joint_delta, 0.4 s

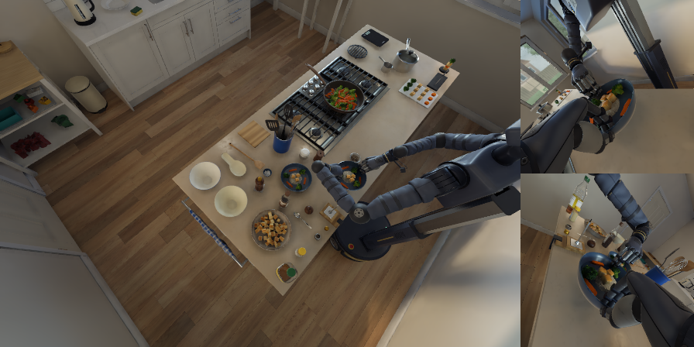R joints 38 8 -83 104 31 -49 11, 314 204 1016, 4 23 -97, 18 96 23, 0, tips 13 40 124, 19 53 126, 3 54 126, -14 59 121, -28 49 109. L joints 3 57 -7 82 107 -99 -106, 354 392 1015, -6 -24 -97, 24 94 -25, 0, tips 15 -43 123, 24 -57 125, 7 -56 125, -10 -43 56, -22 -42 51. Torso joints 905. Base. Camera 71 1067 2210, 37 -20 -91, -41 -91 3

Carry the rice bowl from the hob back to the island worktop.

R462482472410465579485500t503522491i500486494m502492496r500499500l500501500 L525457461403448507417500t501481491i497512495m499511494r500500500l500500500
